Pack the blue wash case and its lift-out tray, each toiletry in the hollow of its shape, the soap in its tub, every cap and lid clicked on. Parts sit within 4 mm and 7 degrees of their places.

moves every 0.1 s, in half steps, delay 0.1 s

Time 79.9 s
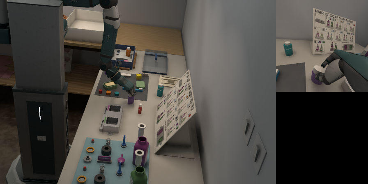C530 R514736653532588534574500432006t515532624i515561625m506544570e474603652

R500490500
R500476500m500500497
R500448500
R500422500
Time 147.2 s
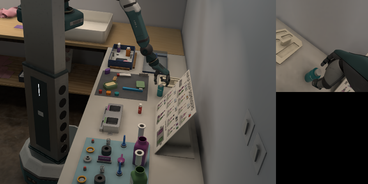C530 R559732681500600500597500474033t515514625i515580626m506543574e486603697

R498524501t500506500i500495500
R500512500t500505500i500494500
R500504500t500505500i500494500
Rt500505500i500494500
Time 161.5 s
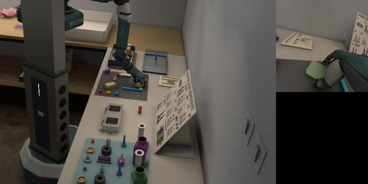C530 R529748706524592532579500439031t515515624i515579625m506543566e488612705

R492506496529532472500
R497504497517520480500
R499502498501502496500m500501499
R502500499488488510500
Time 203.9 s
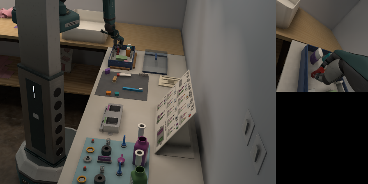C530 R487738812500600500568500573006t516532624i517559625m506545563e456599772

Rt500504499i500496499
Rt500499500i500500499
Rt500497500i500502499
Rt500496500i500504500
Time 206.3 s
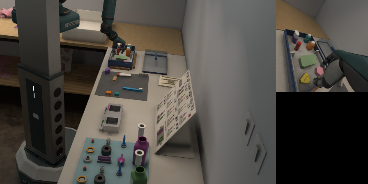C530 R489726769498600505589499545026t515518624i515575625m507544574e468586751

R483502363505542503500
R482502361504546501500
R486502360504548501500
R494502359504552501500
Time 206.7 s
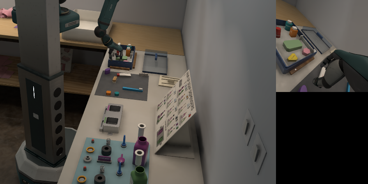C530 R485726741499600509599500515026t515518624i515575625m507544574e477588733

R500502360506554498500
R509500359506554498500
R517502359504554499500
R524506361504550499500
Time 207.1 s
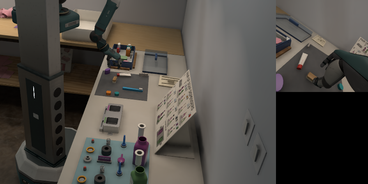C530 R485726712504599514597500477026t515518624i515575625m507544574e480590707

R524514363504548499500
R522536368503544497500
R515556378503538497500
R508562410501528497500
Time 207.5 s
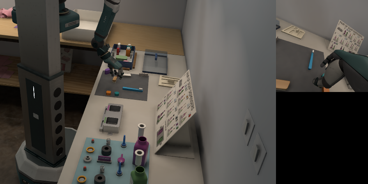C530 R490730685510598516583500445026t515518624i515575625m507544574e476593683

R503554441499516498500
R499536469500508500500
R498516488
hold
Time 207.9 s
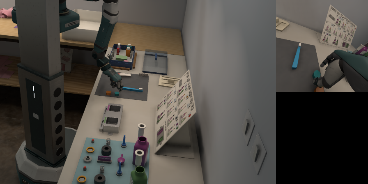C530 R492741672513598515575501433026t515518624i515575625m507544574e475603673

R499502498
hold
R499500498
hold
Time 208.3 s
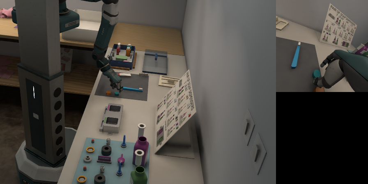C530 R492742671513598515574500433026t515518624i515575625m507544574e475604673

hold
hold
R502510499
R504520499t500506500i500495500
R503526501
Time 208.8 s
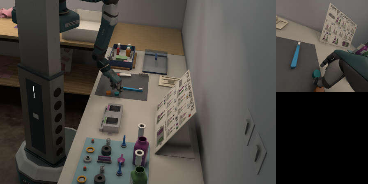C530 R492743671513598515574500433026t515518624i515575625m507544574e475604673

R502528499i500495500
R500520500t500505500i500495500
R500508500t500504500i500495500
Rt500504500i500495500
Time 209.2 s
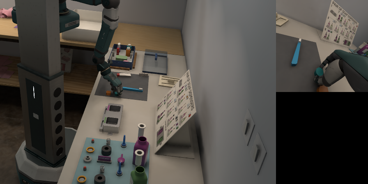C530 R492748671513598515575500433016t515525624i515568625m507544574e475610672

Rt500504500i500495500
Rt500502499i500497499
Rt500508498i501492498m500500498
Rt501513496i502487496m500500497
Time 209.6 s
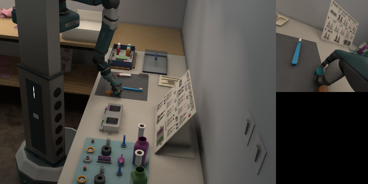C530 R492748671513598515575500433013t515527624i515566626m507544574e475610673

Rt501514496i502487496m500500497
Rt501515496i502486496m500500497
Rm500500497
R500498500m500500497
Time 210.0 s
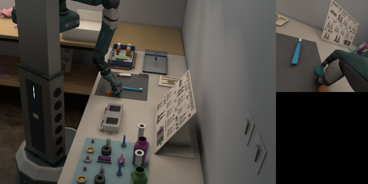C530 R492748671513598515575500433011t515528624i515565625m507544571e475610672

R500488500m500500497
R500474500
R500458500m500500497
R500448500
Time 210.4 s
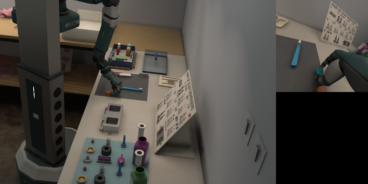C530 R492744671513598515575500433011t515528624i515565625m507544567e475607673

R500458500m500500497
R500476500
hold
Rm500501498
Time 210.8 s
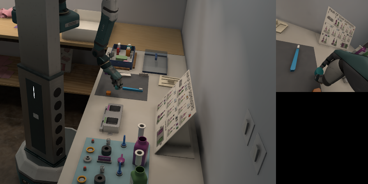C530 R492736671513598515575500433011t515528624i515565625m507544564e474599673

hold
hold
R502484512499496498500t501517496i503483495
R503466530499492498500t501517495
R508442567500482500500t501518495i503482494
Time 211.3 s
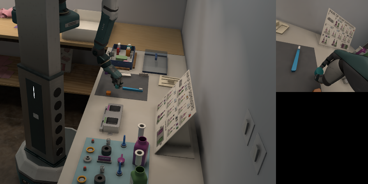C530 R492734673514598515576500435012t515528624i516565625m507545562e474598674

R510428601500470500500
R513442624500464500500
R516466633500462500500
R517486637503460501500
